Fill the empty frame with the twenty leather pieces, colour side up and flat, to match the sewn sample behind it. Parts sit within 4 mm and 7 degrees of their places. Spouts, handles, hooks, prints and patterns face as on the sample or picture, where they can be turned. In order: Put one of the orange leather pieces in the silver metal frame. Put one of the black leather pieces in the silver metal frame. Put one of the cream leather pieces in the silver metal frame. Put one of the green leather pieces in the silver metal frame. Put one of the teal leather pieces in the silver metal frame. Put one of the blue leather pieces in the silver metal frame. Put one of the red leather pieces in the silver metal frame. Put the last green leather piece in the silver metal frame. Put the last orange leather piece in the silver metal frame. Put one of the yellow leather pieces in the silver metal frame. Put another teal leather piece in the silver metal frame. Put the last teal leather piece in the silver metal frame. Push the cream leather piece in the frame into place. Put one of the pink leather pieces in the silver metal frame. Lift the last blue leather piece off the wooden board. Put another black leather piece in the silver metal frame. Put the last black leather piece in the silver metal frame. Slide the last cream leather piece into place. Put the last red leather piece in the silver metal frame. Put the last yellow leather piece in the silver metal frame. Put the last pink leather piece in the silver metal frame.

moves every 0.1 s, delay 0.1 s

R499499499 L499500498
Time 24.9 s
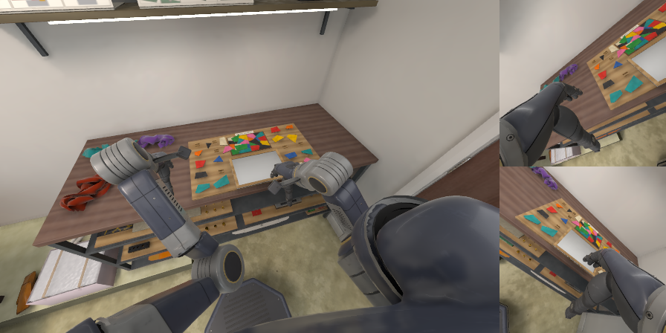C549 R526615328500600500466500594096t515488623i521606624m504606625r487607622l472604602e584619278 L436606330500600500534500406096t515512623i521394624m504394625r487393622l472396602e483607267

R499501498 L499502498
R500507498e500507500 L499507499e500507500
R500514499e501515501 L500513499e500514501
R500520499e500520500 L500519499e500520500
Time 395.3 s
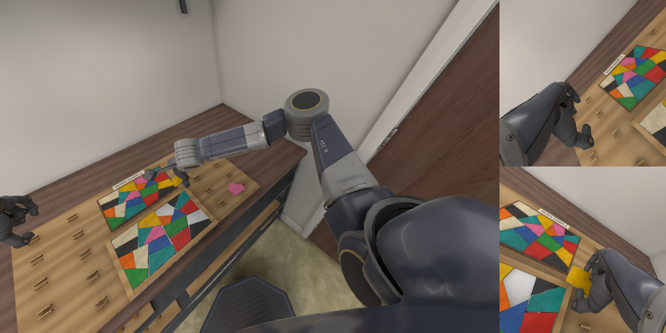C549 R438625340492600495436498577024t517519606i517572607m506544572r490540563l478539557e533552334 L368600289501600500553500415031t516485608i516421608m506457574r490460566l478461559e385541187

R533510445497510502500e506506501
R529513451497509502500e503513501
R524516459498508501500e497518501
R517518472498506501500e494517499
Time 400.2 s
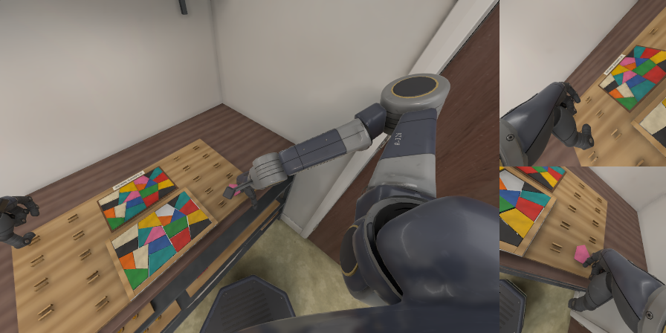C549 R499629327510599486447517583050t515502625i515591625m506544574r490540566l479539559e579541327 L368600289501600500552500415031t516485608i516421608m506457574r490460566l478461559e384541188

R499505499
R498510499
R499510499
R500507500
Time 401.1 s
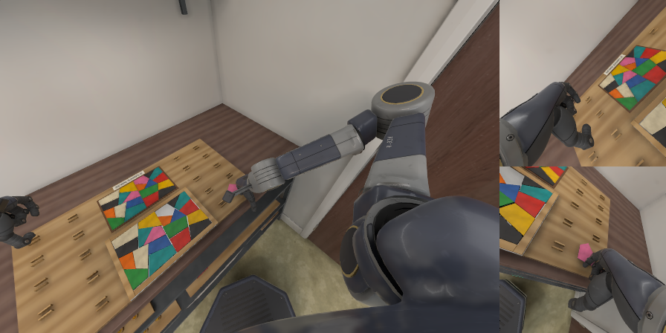C549 R498634327509599486447517583050t515502625i515591625m506544574r490540566l479539559e577545328 L368600289501600500552500415031t516485608i516421608m506457574r490460566l478461559e384541188

R494499505500500501500
R493499506
R493500505e491497504
R493500505e491497504
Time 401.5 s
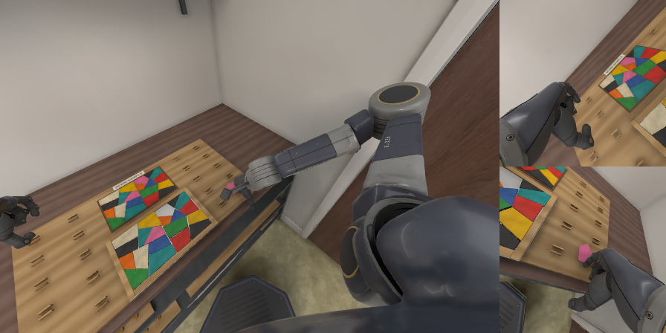C549 R495634329509599486447517583050t515502625i515591625m506544574r490540566l479539559e575545329 L368601289501600500552500415031t516485608i516421608m506457574r490460566l478461559e384541188

R493499506e493500503
R492499505
R493499505
R497500503
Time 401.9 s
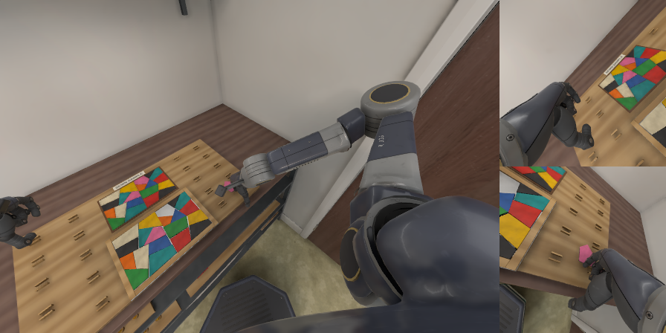C549 R492634331509599486447517583050t515502625i515591625m506544574r490540566l479539559e572545330 L368601289501600500552500415031t516485608i516421608m506457574r490460566l478461559e384541188

R500499500
R501495499
R503489500
R509479504
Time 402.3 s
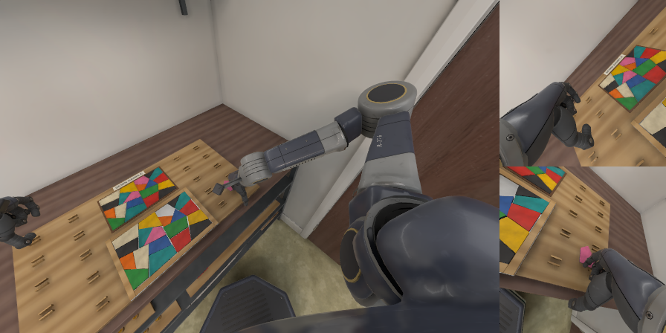C549 R491633332509599486447517583050t515502625i515591625m506544574r490540566l479539559e572544330 L368601289501600500552500415031t516485608i516421608m506457574r490460566l478461559e384541188

R515473508
R512481506e516491490
hold
hold
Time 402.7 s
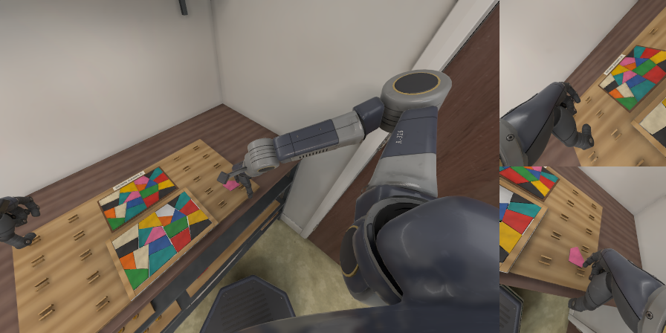C549 R495624335509599486447517583050t515502625i515591625m506544574r490540566l479539559e578539327 L368601289501600500552500415031t516485608i516421608m506457574r490460566l478461559e384541188

hold
R498498502502506501500t500501499i499496496
R494496506504513502500t501505495i500488484
R488500510506521503500t500510488
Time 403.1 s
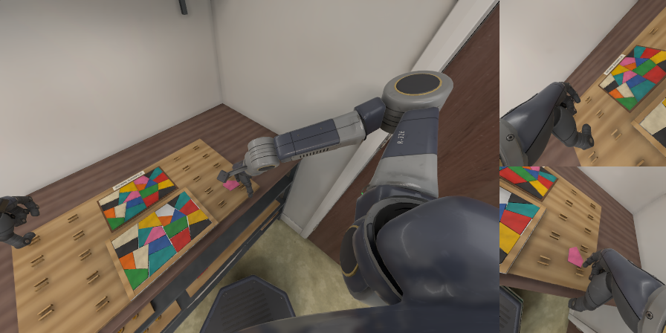C549 R494624336507599487452515587047t515503624i515587623m506544574r490540566l479539559e576540328 L368601289501600500552500415031t516485608i516421608m506457574r490460566l478461559e384541188

R484506514507528504500t500510485i500498492e465514516
R481511515507532505500t500506494i500499499e459519517
R481513516506534506500t500506500i501492497m500500498r500500498l500500499e458525514
R484515513505532507500t500499499i500500499m500500501r499500500l500500501e464526510
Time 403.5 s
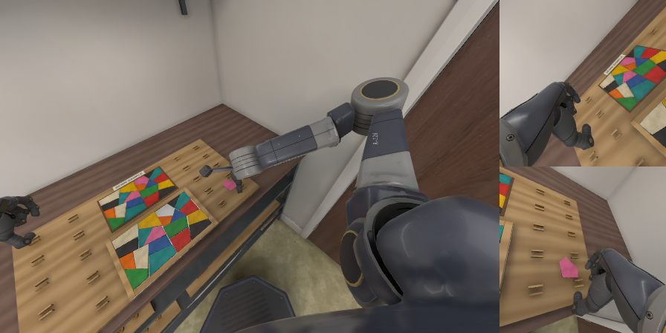C549 R486627342497600496492504600032t515515612i515579611m506544574r490540566l479539559e560549334 L368601289501600500552500415031t516485608i516421608m506457574r490460566l478461559e384541188

R488515510504528507500t500504496i500498500m500500499r500500499l500500499e470524506
R493513506503521506500t500498496i499504500m500500501r500500501l500500501
R498510503502514504500
R500505501501507502500
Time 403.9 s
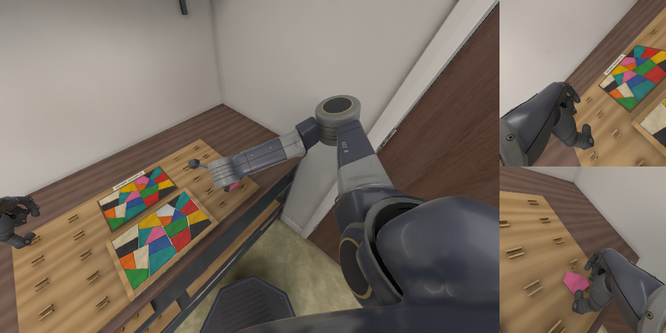C549 R481633347487599504530500596029t515516609i516578609m506544574r490540566l479539559e551557336 L368601289501600500552500415031t516485608i516421608m506457574r490460566l478461559e385541187

Ri500501500
R501500499
hold
R501501499
R501505499
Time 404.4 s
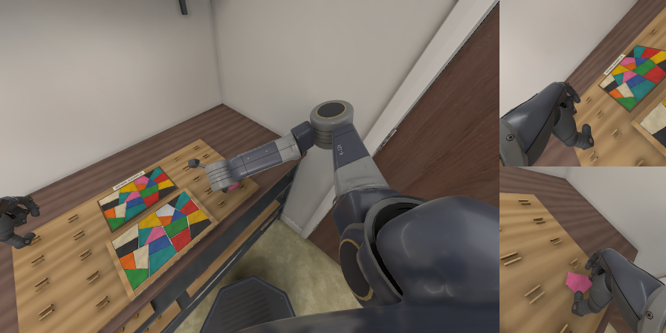C549 R481634347486599505533500594032t516515609i516579609m506544574r490540566l479539560e550558336 L368601289501600500552500415031t516485608i516421608m506457574r490460566l478461559e385541187

R501510499
R501513500
R502512500
R502509499e498503500
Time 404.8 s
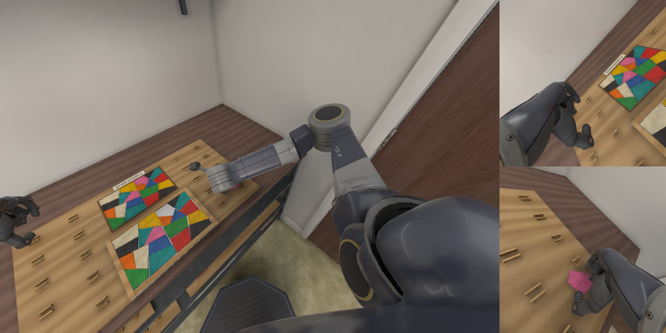C549 R481639347487599505533500594032t516515609i516579609m506544574r490540566l479539560e549562336 L368601289501600500552500415031t516485608i516421608m506457574r490460566l478461559e385541187

R501504500
R501502500
hold
hold
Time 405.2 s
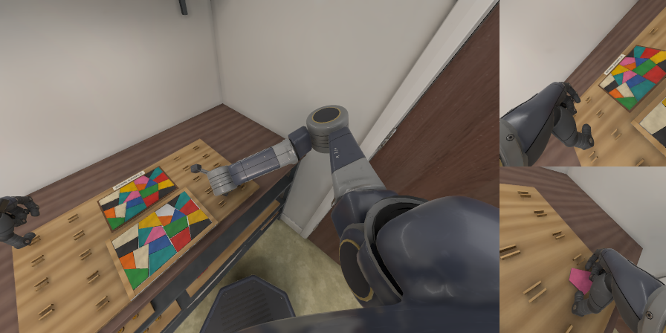C549 R481640347486599505533500594032t515515608i516579609m506544574r490540566l479539560e549561336 L368601289501600501552500415031t516485608i516421608m506457574r490460566l478461559e384541188

Rt501504498i501495498
hold
Rt501504499
Rt500501500
Rt500501500m500500499r500500499l500500499
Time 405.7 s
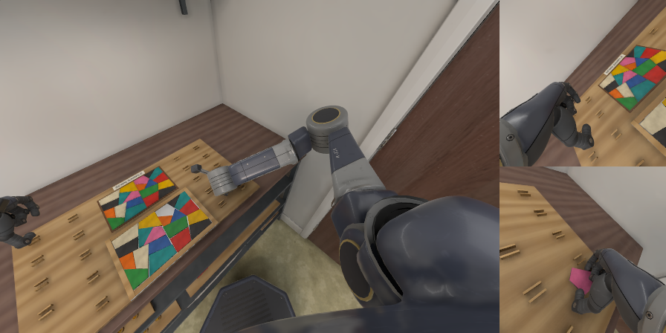C549 R481641347486599505533500594025t516519606i517574607m506544573r490540566l478539559e549562336 L368601289501600500552500415031t516485608i516421608m506457574r490460566l478461559e384541188

Rm500500498r500500498l500500498
hold
Ri500499500r500500498
Rt500501500
R501500499
Rm500500499
hold
R501499499
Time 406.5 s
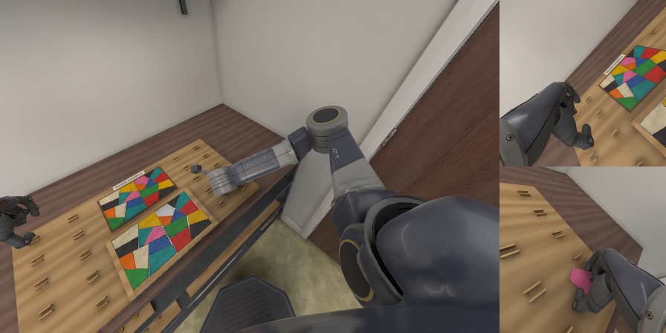C549 R481641347487599505533500594024t516520606i516574607m506544572r490540564l478539558e549562336 L368601289501600500552500415031t516485608i516421608m506457574r490460566l478461559e385541188

R501496499
R501493500
R501491500
R501489500
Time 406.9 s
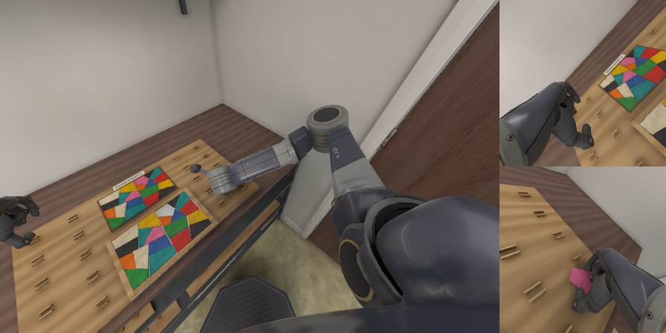C549 R481639347487599505533500594024t516520606i516574607m506544571r490540564l478539558e549561336 L368601289501600500552500415031t516485608i516421608m506457574r490460566l478461559e385541187

R501488499
R502489499
R502491499e500493500
R501494500
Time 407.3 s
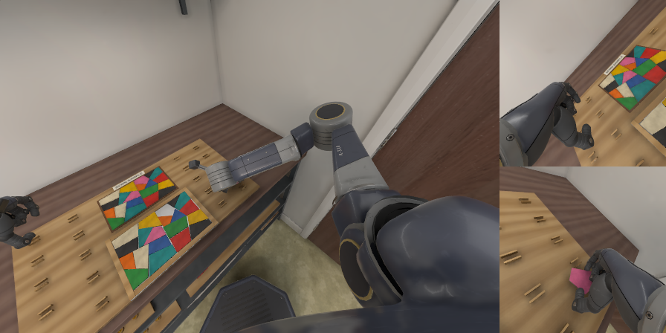C549 R481634347487599505533500594024t516520606i516574607m506544571r490540564l478539558e550558336 L368601289501600500552500415031t516485608i516421608m506457574r490460566l478461559e385541187

hold
R501499500
R501499499
hold
R501499499500497500500
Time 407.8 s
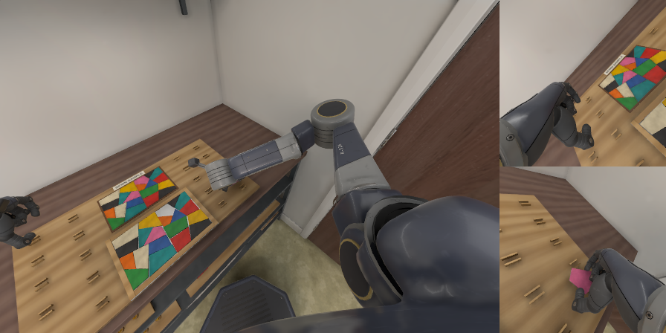C549 R481633347487599505533500594024t516520606i516574607m506544571r490540564l478539558e550557336 L368601289501600500552500415031t516485608i516421608m506457574r490460566l478461559e384541187

R501498500501490499500
R501496500502482498500
R500495499502473497500e518483498
R500494499501467496500e523478496
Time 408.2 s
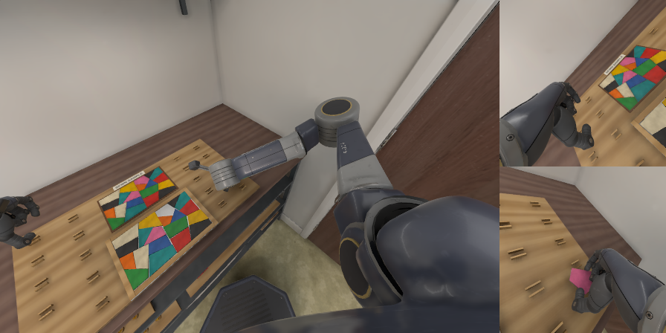C549 R480632347488599504513498599024t516520606i516574607m506544571r490540564l478539558e555553335 L368601289501600500552500415031t516485608i516421608m506457574r490460566l478461559e385541187

R500494499501463495500e526478494
R499494498501461495500e525480492
R498493498500460496500e522476491
R499494498499463497500e515475491
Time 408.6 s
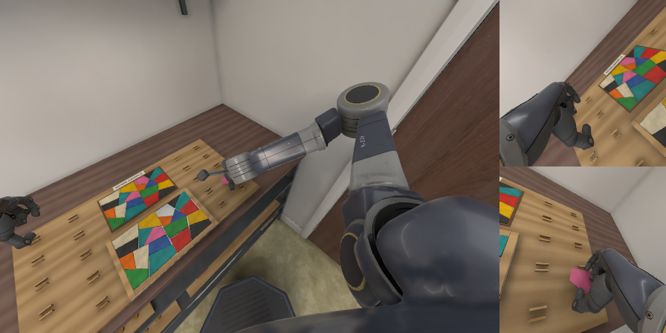C549 R480630346495600500458498591024t516520606i516574607m506544571r490540564l478539558e565543332 L368601289501600500552500415031t516485608i516421608m506457574r490460566l478461559e384541187

R499495498499467498500e506474492
R498496497499470498500e500476493
R498496498499473499500e500486495
R498496499499476499500e506500498
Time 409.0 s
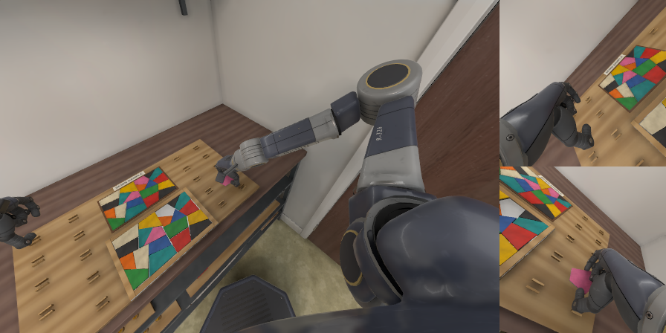C549 R479628345500600497420502560024t516520606i516574607m506544571r490540564l478539558e567534329 L368601289501600500552500415031t516485608i516421608m506457574r490460566l478461559e384541188

R498497499499478499500e510516502
R498498498498477499500e515535504
R498497497498473499500e517554504
R498497496497470499500
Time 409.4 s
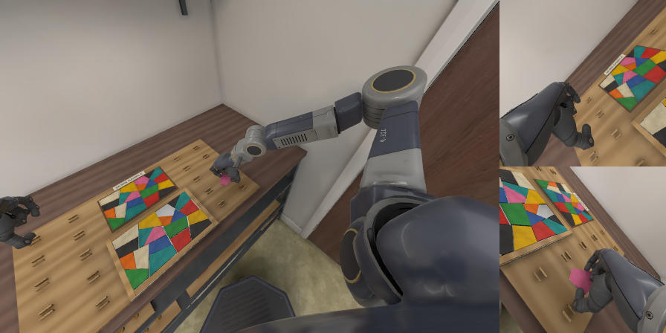C549 R478628345503600495406504534024t516520606i516574607m506544571r490540564l478539558e571541330 L368601289501600500552500415031t516485608i516421608m506457574r490460566l478461559e384541188

R498497496496466499500
R496497495496462499500
R495498495495461499500
R495499496495460499500e462515509
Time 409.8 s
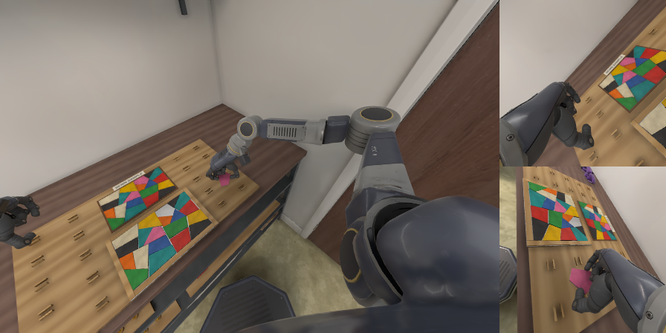C549 R476626344508599491403506477024t516520606i516574607m506544571r490540564l478539558e567563333 L368601289501600500552500415031t516485608i516421608m506457574r490460566l478461559e384541187

R496500496494462500500e457510508
R497501496494467500500e457507506
R499501497496474500500
R500501498497481500500
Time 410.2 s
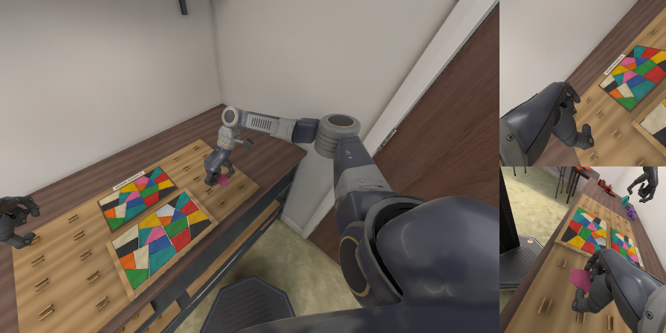C549 R474626342514598488428502430024t516520606i516574607m506544571r490540564l478539558e550566335 L368601289501600500552500415031t516485608i516421608m506457574r490460566l478461559e385541187

R501501499498489500500
R502501499499496500500
hold
hold
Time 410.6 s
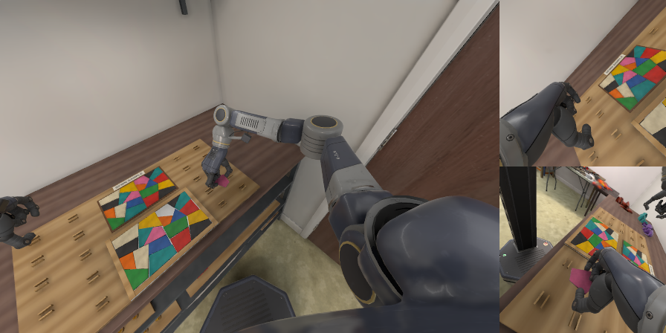C549 R474627342515598488439499421024t516520606i516574607m506544571r490540564l478539558e546567335 L368601289501600500552500415031t516485608i516421608m506457574r490460566l478461559e385541187

R501499500
hold
hold
Le497512500
Le495524500
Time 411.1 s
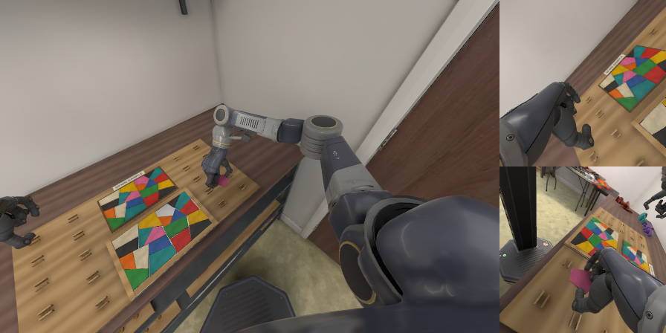C549 R474627342515598488438500421024t516520606i516574607m506544571r490540564l478539558e546567335 L368601289501600500552500415031t516485608i516421608m506457574r490460566l478461559e385541187

Le496523499
hold
hold
hold
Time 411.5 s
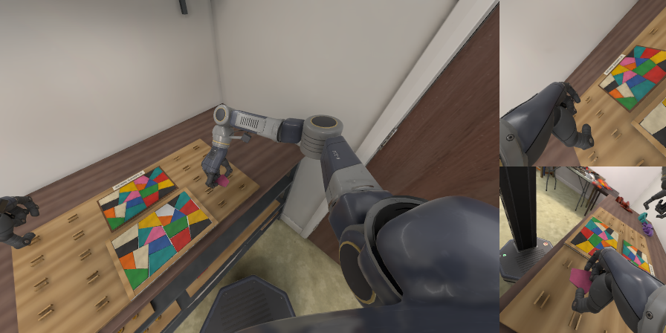C549 R474626342515598488438500421024t516520606i516574607m506544571r490540564l478539558e546567335 L368600289501600501552500415031t516485608i516421608m506457574r490460566l478461559e384548187

hold
B500500501
B500500509
B500500524
B500500540
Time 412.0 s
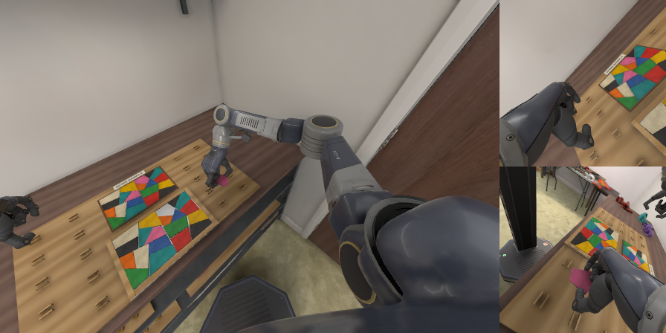C549 R474626342515598488438500421024t516520606i516574607m506544571r490540564l478539558e546567335 L368600289501600500552500415031t516485608i516421608m506457574r490460566l478461559e383548187

B500500553
B500500562
B500500568
B500500569
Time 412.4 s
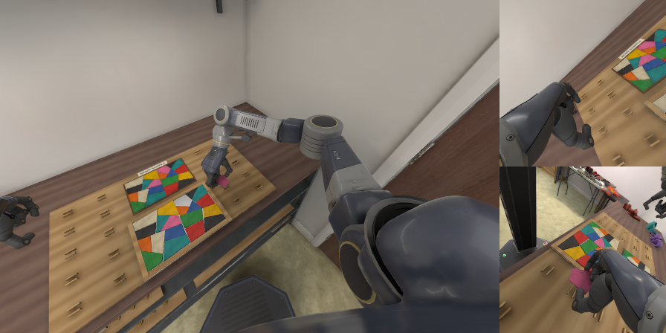C549 R474626342515598488438500421024t516520606i516574607m506544571r490540564l478539558e543567336 L368600289501600500552500415031t516485608i516421608m506457574r490460566l478461559e385548183

B500500567
B500500561
B500500551
B500500538
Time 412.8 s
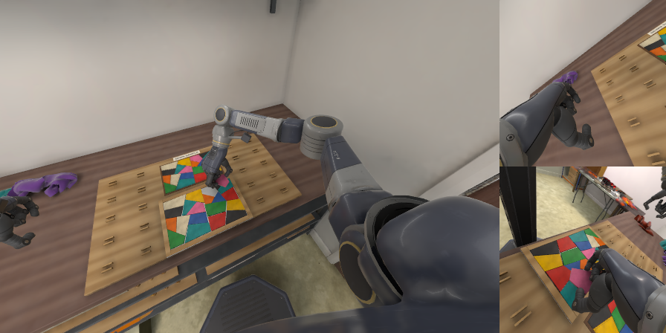C549 R474626342515598488438500421024t516520606i516574607m506544571r490540564l478539558e544567336 L368601289501600501552500415031t516485608i516421608m506457574r490460566l478461559e384548185

B500500523
hold
hold
R501508500 B500500500
